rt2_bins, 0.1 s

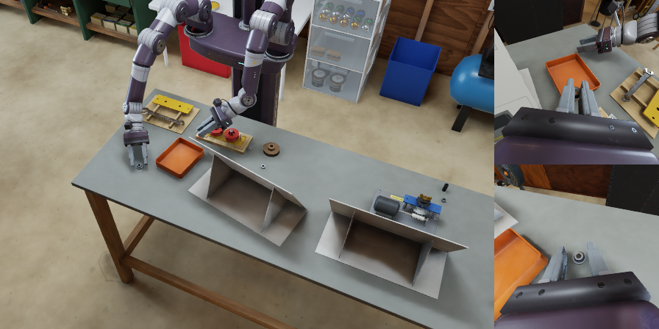R 679 -135 29, 69 49 -54, 58 -81 1, 40. L 503 57 127, 60 -60 -53, -71 -71 -1, 14. Base. Camera 1619 757 1452, -59 -27 -76, -42 91 1

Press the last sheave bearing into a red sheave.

0 128 128 128 128 128 128 255 128 128 128 128 128 128 255 128 128 128
